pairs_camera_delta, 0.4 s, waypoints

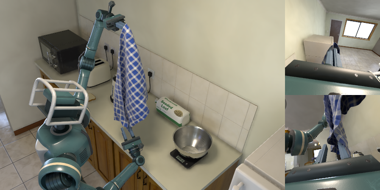R -102 202 1548, -38 -91 17, 86 -28 43, 34. L -86 -340 1290, 65 48 -59, -76 43 -49, 2. Camera 1321, 2 -82 -57

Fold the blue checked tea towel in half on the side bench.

R: position x=+1 y=-7 z=-10 | L: position x=+0 y=+0 z=+0 rotation rx=-0.1 ry=+0.0 rz=+0.1 grip=-2
